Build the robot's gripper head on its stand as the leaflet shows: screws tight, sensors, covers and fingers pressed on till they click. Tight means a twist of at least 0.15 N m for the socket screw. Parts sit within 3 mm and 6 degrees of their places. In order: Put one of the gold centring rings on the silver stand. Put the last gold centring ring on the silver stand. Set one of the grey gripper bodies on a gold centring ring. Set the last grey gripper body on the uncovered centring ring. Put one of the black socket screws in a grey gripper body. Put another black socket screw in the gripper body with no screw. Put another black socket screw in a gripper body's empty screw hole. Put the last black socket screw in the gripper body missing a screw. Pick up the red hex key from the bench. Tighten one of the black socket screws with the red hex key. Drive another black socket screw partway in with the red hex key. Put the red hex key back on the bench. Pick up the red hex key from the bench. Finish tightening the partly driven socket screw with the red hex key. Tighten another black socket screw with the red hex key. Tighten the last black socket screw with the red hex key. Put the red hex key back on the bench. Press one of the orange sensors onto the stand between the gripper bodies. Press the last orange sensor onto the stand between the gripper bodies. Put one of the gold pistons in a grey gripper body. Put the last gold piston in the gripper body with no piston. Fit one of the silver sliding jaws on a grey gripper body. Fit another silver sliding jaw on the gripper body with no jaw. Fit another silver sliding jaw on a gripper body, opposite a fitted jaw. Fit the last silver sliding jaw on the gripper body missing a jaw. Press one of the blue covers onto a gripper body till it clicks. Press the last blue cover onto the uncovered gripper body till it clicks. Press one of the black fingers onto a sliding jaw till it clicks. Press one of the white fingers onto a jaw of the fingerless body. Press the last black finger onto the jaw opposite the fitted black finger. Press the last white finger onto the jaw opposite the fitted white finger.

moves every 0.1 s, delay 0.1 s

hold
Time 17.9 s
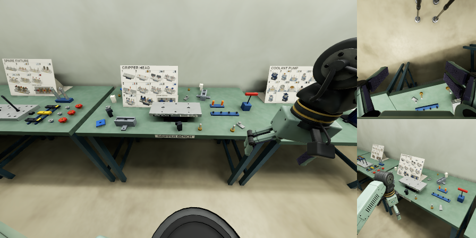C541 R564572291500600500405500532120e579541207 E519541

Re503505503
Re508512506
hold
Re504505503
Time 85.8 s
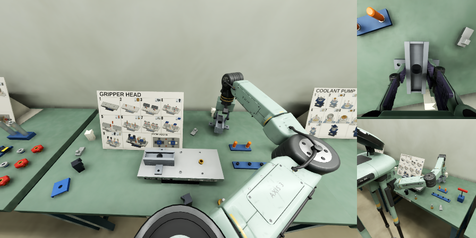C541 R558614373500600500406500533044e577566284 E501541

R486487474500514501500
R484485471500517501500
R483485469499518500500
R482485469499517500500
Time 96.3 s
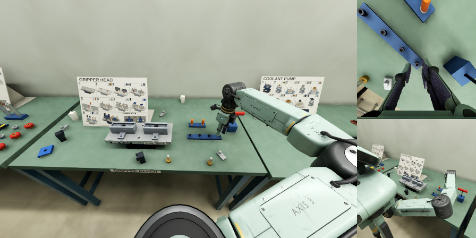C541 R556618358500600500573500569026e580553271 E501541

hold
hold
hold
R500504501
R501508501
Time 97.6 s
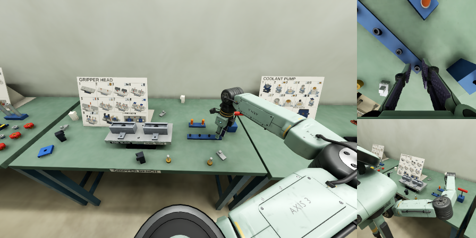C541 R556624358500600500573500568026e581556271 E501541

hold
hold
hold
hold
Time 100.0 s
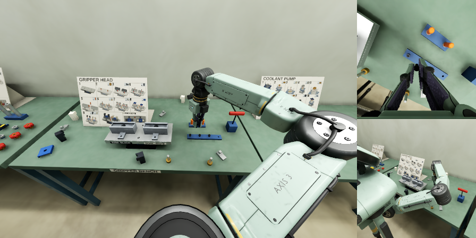C541 R520605361500600500586500551010e571547286 E501541

R450483504500509501500
R449484504500509501500
R449487504500508500500e473501530
R449492505500508500500e472506531
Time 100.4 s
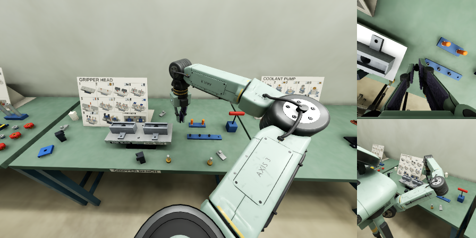C541 R495596363500600500593500537010e557544301 E501541

R450496505500509500500e470500526
R455500503500508500500
R464502502500506501500
R477504502500504501500
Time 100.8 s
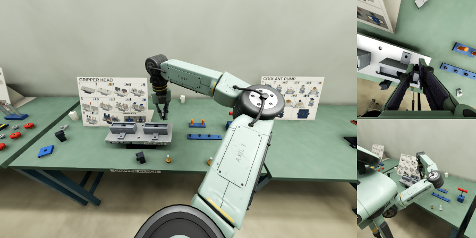C541 R475595365501600499597499526010e545544311 E501541

R487504502
R495502501501501500500
hold
hold
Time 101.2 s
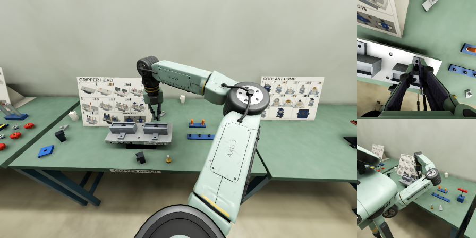C541 R470596365500600500597500523010e543544313 E501541

R500511500
R501520500
R501519500
R500511500
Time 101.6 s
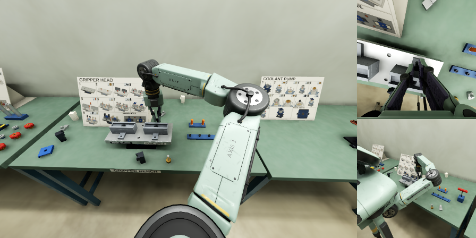C541 R470601365500600500597500523010e543546313 E501541

R500509500
R500509500
R500506500
hold
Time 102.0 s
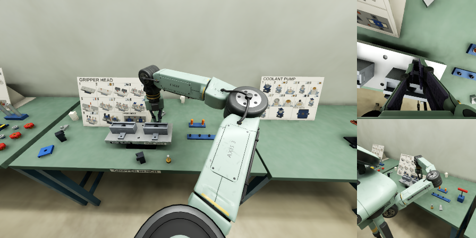C541 R470605365500600500597500523010e544548314 E501541

hold
R500501500500500500512
hold
hold
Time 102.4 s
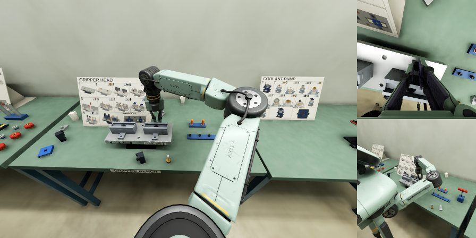C541 R470606365500600500597500523013e544548313 E501541

hold
hold
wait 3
R500494500
R500486500
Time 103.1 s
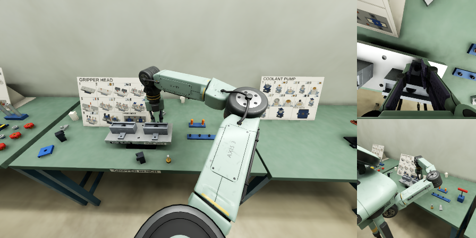C541 R470606365500600500597500523022e544547313 E501541

R504477500
R509473499500500500503
R521476498
R532484497
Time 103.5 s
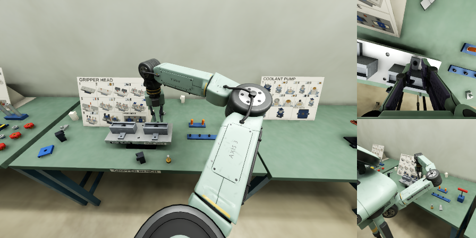C541 R472597365500600500597500523022e544544312 E501541

R542495496
R547504495
R550513495
R547520495
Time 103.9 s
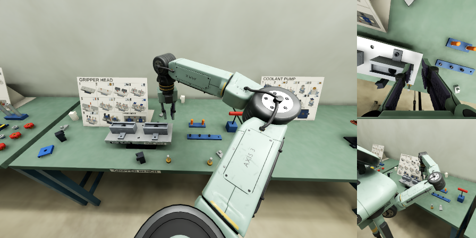C541 R492595363500600500597500523025e559545300 E501541

R545526495
R544530495
R544531496
R543530496
